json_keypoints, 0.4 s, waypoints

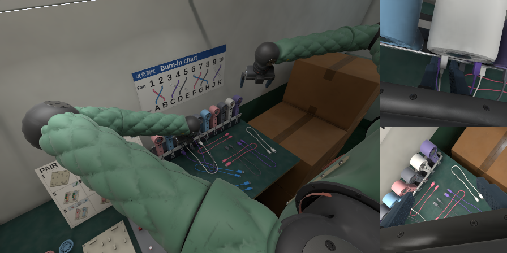R 621 -326 385, 36 -30 -88, -65 -76 0, 110. L 744 36 122, 47 -2 -88, -1 -100 1, 21. Base. Camera 122 372 842, 64 -40 -66, -57 -82 -5
{"right": {"points": [578.2, -289.0, 491.2, 663.4, -276.3, 385.4, 578.6, -374.8, 385.2]}, "left": {"points": [687.5, 37.8, 227.9, 743.6, 15.4, 122.2, 744.1, 56.3, 121.7]}, "base": [0.0, 0.0, 0.000]}

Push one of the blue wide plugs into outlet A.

{"right": {"points": [563.9, -266.2, 464.2, 643.0, -269.1, 358.2, 561.4, -344.9, 357.9]}, "left": {"points": [674.0, 43.4, 248.9, 729.6, 20.6, 143.0, 729.8, 61.5, 142.2]}}
